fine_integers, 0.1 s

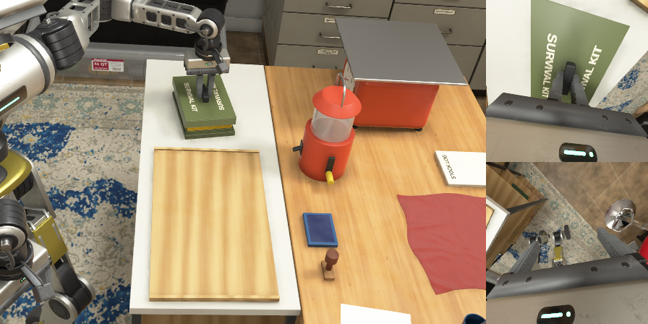R 370 -264 199, 0 0 -100, 0 -100 0, 110. L 215 583 76, -1 0 -100, -73 -69 1, 15. Base. Camera 926 -723 1162, -30 69 -66, 87 48 11
36973,-26352,19917,31413,-1,-1,11000,21455,58341,7627,28805,-12382,-45,1537,0,0,0

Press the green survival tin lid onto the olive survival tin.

36974,-26362,19918,31415,-2,2,11000,21524,58327,6930,28808,-12388,-41,0,-15,-6,1
